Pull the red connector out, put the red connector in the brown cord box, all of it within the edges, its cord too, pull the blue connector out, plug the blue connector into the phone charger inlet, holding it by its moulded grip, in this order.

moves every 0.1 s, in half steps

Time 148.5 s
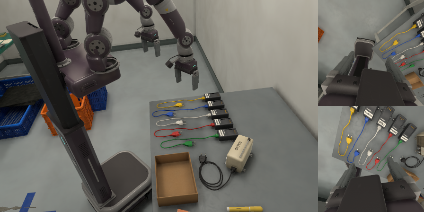C537 R518648483501600500567499426094e477535479 L474636552499600500567501426094e425530548

R498498501500500500496 L496498501
R501502498500504500500
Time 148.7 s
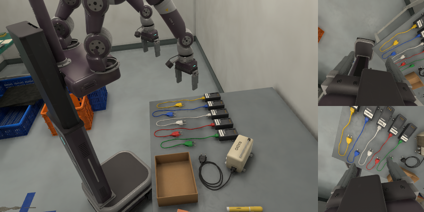C537 R518649483501600500567500426090e477535479 L474636552499600500567501426094e425530548

R506508492500510500493
R516516485500518500500 L498498499
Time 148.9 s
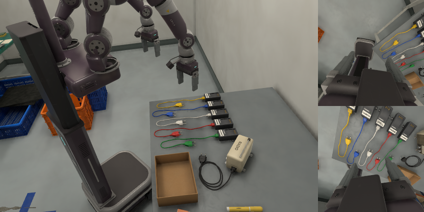C537 R519650481500600500563500422083e478536478 L474636552499600500567501426094e425530548

R525526478500526500491
R530532473500530500500
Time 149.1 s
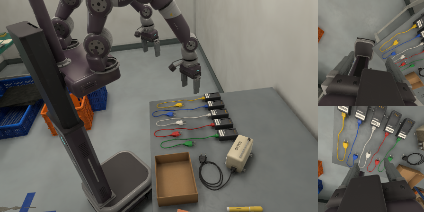C537 R523653479500600500554500416074e481539477 L474636552499600500567501426094e425530548

R532534472499534498491
R535542471499536498500
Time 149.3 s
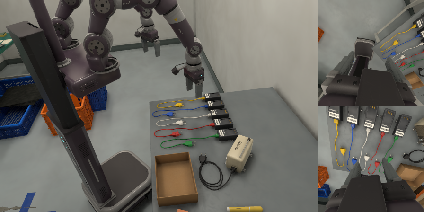C537 R527658475500600500543500410065e485543475 L474636552499600500567501426094e425530548

R535552471499536498492
R534564472500534500500
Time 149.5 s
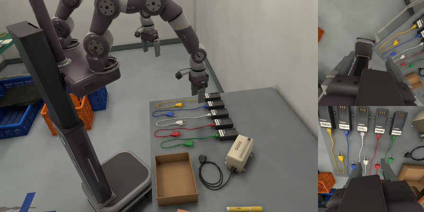C537 R530662473500600500533500406057e489549473 L474636552499600500567501426094e425530548

R534578472499534498495
R530584475499530498500
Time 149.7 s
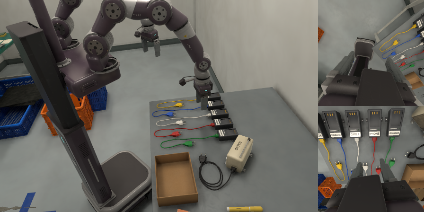C537 R534674469499600500518501402052e493557471 L474636552499600500567501426094e425530548

R523580479499524498500
R515564485499518498500
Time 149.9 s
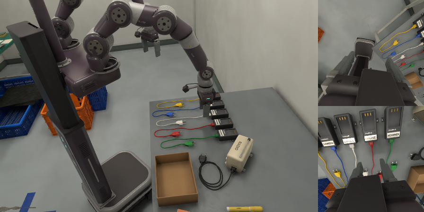C537 R537682467499600501510501400052e497566470 L474636552499600500567501426094e425530548

R508544491499512496500
R503524495
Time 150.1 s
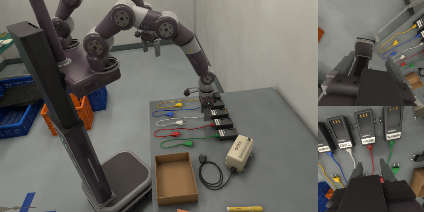C537 R538686466499600500506500400052e498571469 L474636552499600500567501426094e424530548

R499510498499502498500
hold
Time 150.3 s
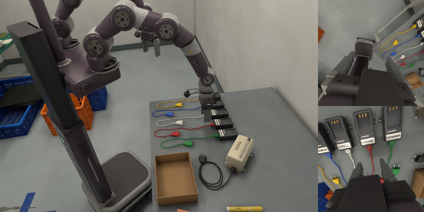C537 R538687466500600500506500400052e499572469 L474636552499600500567501426094e424530548

hold
hold
R498498499
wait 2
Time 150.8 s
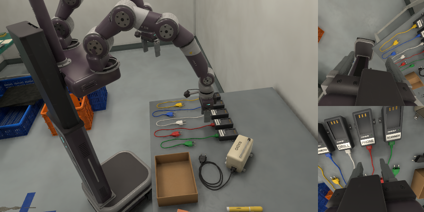C537 R538687466500600500506500400052e499573469 L474636552499600500567501426094e425530548

R496496499
hold
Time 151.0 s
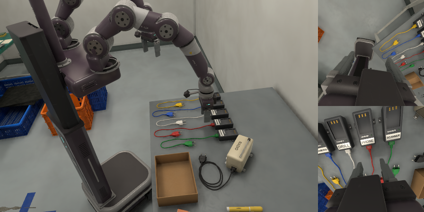C537 R538687466500600500506500400052e498572469 L474636552499600500567501426094e425530548

hold
R498500501
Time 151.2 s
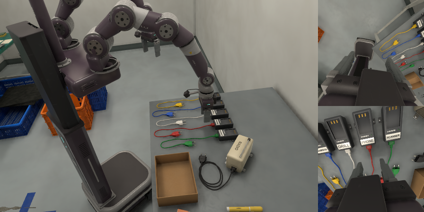C537 R538687466500600500506500400052e498572469 L474636552499600500567501426094e425530548

R504514501
R515530500500500500495
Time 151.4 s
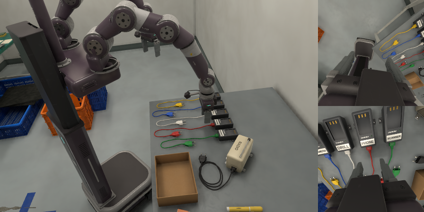C537 R539690466500600500506500400052e499574469 L474636552499600500567501426094e425530548

R523548500
R525560501498500501488
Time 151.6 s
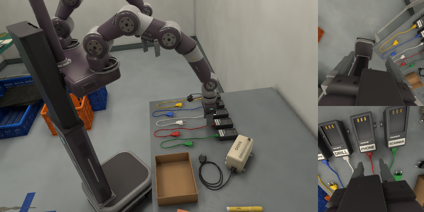C537 R542696466499600500506500400038e500580469 L474636552499600500567501426094e425530548

R521554502
R513538502
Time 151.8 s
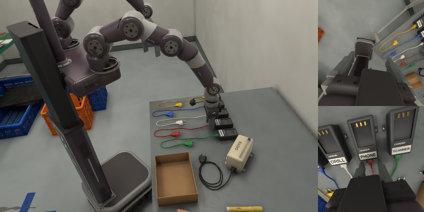C537 R544701466499600499506500400038e502588469 L474636552499600500567501426094e425530548

R504518501
hold
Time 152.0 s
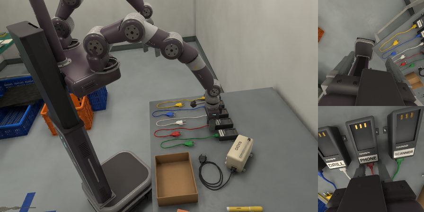C537 R545703466499600499506499400038e502591469 L474636552499600500567501426094e424530548

hold
R498498501501500498492
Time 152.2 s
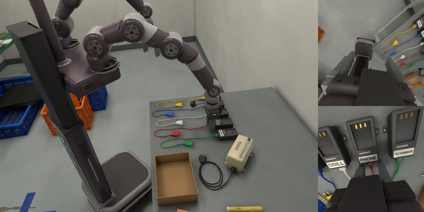C537 R545703466499600499506500400038e502591469 L474636552499600500567501426094e424530548

hold
hold
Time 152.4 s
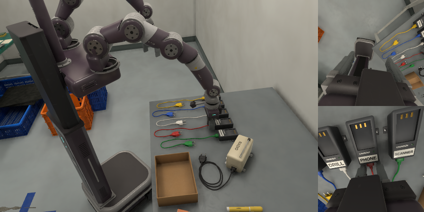C537 R545703466500600500506500400030e501591469 L474636552499600500567501426094e425530548

R498498501
R498498501500500500470
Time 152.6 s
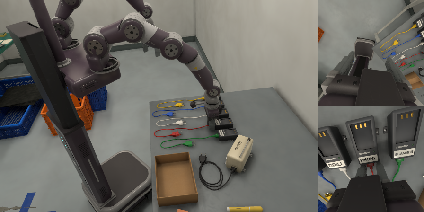C537 R545703466500600500506500400020e501591469 L474636552499600500567501426094e425530548

hold
hold
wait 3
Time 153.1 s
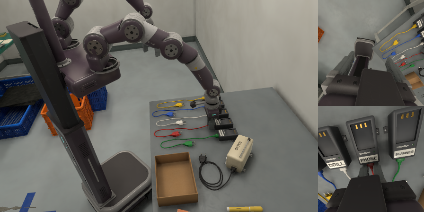C537 R545703466500600500506500400019e502592469 L474636552499600500567501426094e425530548

R491496498
R484496501
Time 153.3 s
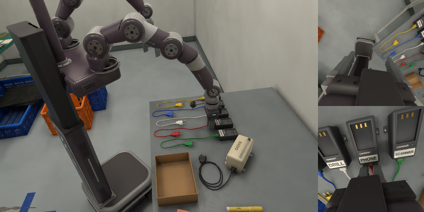C537 R545703466500600500506500400019e501591469 L474636552499600500567501426094e425530548

R479496500
R471496500
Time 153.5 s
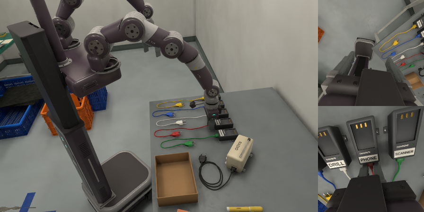C537 R545703466502600500506500400019e501590469 L474636552499600500567501426094e424530548

R458496498
R447494496
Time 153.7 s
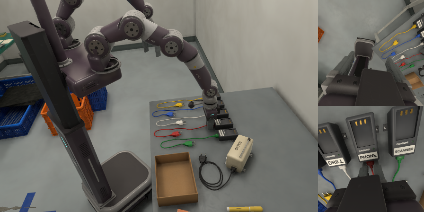C537 R543703466503600500506500400019e501588469 L474636552499600500567501426094e424530548

R447482496
R460466497 L494498500
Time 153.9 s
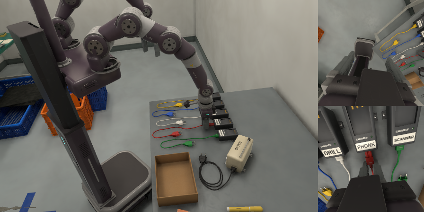C537 R537701466501600500506500400019e500585468 L473636552499600500567501426094e424529548

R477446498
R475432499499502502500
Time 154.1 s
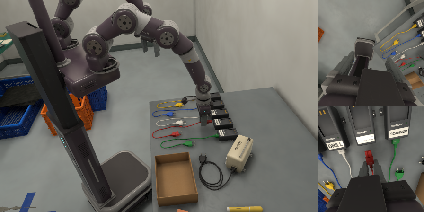C537 R535694465501600500505500400019e499579468 L473636552499600500567501426094e424530548

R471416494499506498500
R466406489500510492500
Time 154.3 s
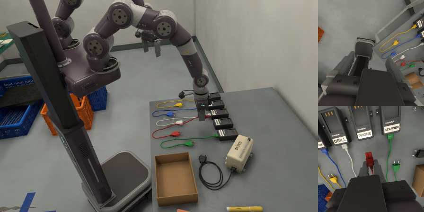C537 R532685465503600500503499400019e497570468 L474636552499600500567501426094e425530548

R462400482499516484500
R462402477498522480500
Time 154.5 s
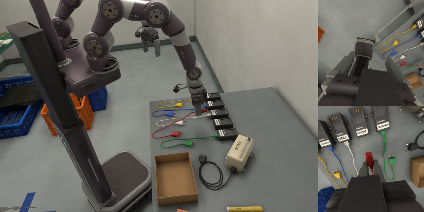C537 R528674463511599499496499400019e491558467 L474636552499600500567501426094e425530548

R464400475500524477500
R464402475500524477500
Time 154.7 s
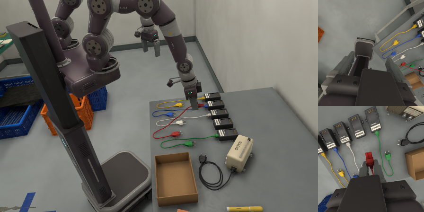C537 R525666461518598498489500401019e484547466 L474636552499600500567501426094e425530548

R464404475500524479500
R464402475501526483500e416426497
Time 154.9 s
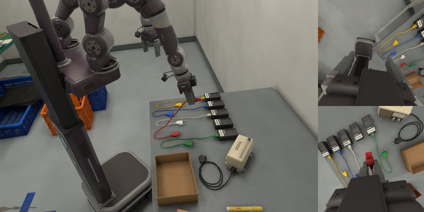C537 R521653457527596495478501402019e476538466 L474636552499600500567501426094e425530548

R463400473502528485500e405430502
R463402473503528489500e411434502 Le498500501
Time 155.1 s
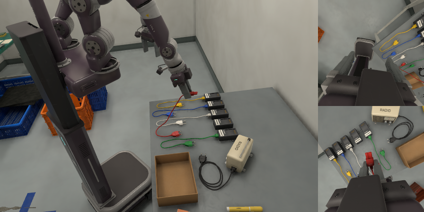C537 R517642455532594493468504405019e465530466 L474636552499600500567501426094e425530548

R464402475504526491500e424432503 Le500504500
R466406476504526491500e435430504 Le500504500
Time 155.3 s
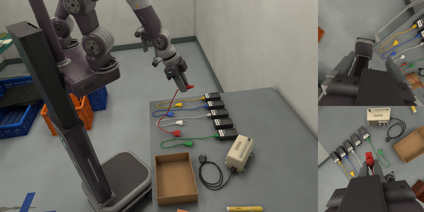C537 R513632452535593491459507409019e456523467 L474636552499600500567501426094e425530548

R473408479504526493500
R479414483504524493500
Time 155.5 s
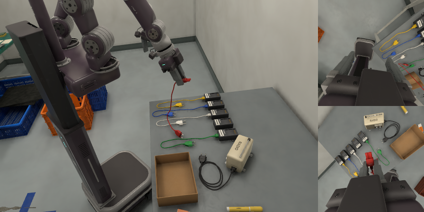C537 R511624451537592490453509412019e449516468 L474636552499600500567501426094e425531548

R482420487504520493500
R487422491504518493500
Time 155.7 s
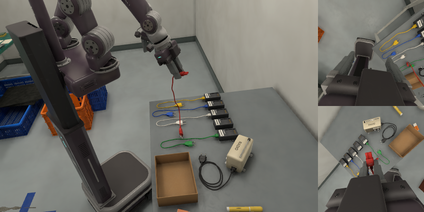C537 R509614449540591488445513417019e441512470 L474636552499600500567501426094e425531548

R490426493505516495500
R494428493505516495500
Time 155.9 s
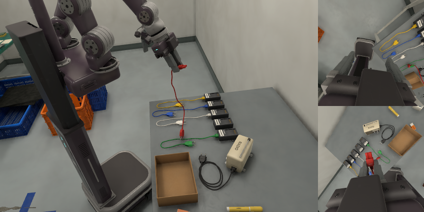C537 R508606448541590487441516421019e436509471 L474636552499600500567501426094e425531548

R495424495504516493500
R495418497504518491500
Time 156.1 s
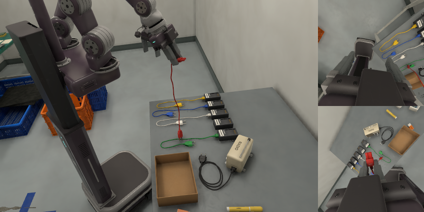C537 R508597448543589486437519425019e431506473 L474636552499600500567501426094e425531548

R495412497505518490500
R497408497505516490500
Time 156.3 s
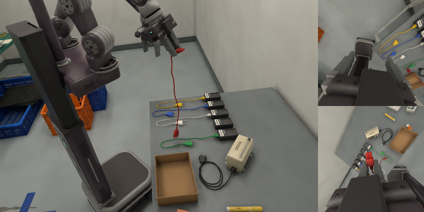C537 R507588448546588485433523430019e425504475 L474636552499600500567501426094e425531548

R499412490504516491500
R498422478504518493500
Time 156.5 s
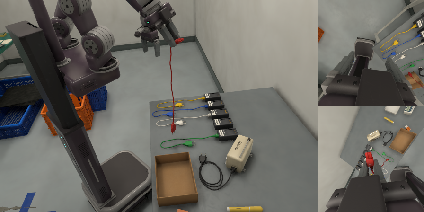C537 R507578446548586483429526434019e420503476 L474636552499600500567501426094e425531548

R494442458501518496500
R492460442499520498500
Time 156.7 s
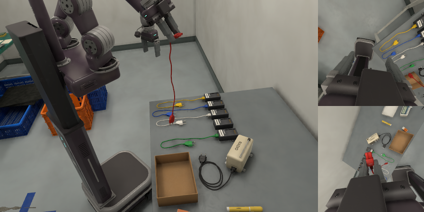C537 R506573441548586480426527439019e418503478 L474636552499600500567501426094e425531548

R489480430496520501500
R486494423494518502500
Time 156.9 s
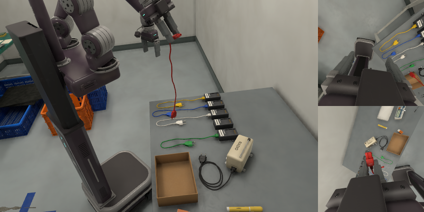C537 R506572435546586477422527443019e420503478 L474636552499600500567501426094e425531548

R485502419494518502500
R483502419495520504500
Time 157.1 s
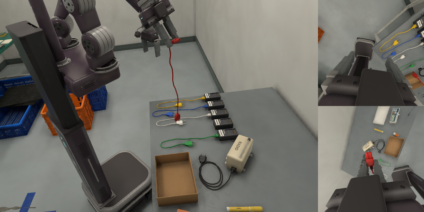C537 R504572424543586472418525449019e423502477 L474636552499600500567501426094e425531548

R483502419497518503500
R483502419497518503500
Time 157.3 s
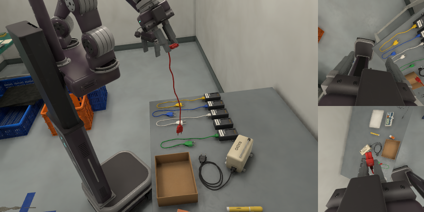C537 R503572418541586470415524453019e427502475 L474636552499600500567501426094e425531548

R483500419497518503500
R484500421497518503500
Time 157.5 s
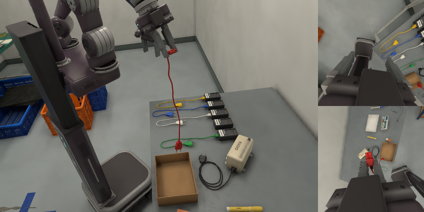C537 R501573407537586466411523460019e430502472 L474636552499600500567501426094e424530548

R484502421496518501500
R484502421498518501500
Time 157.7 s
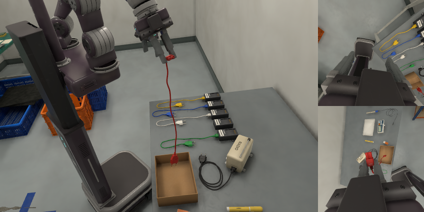C537 R499573399535586464409522466019e433502469 L474636552499600500567501426094e424530548

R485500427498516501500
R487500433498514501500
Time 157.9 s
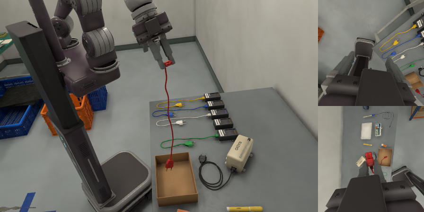C537 R498573391532587462407522471019e436503465 L474636552499600500567501426094e424530548

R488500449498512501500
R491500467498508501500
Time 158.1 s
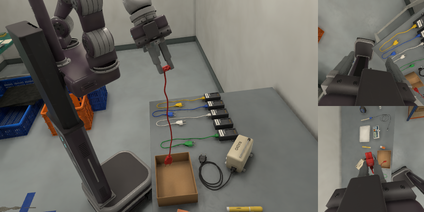C537 R497574386530587460406522475019e438503461 L474636552499600500567501426094e424530548

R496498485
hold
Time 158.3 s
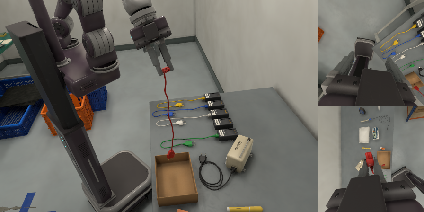C537 R497574385530586460405521475019e439504460 L474636552499600500567501426094e424530548

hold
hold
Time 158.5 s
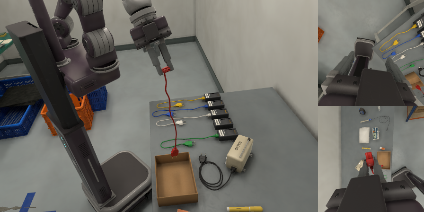C537 R497574385530586460405521475019e439504460 L474636552499600500567501426094e424530548

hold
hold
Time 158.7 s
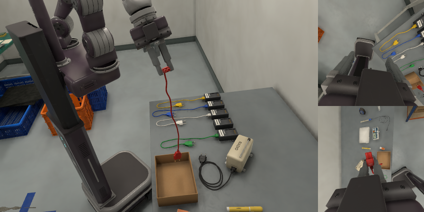C537 R497574385530586460405521475019e439504460 L474636552499600500567501426094e424530548

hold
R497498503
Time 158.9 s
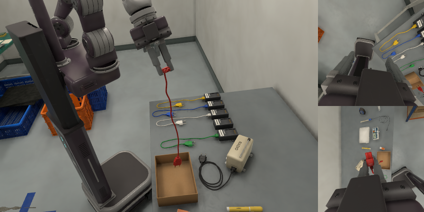C537 R497574385530586460405521475019e439504460 L474636552499600500567501426094e424530548

hold
hold
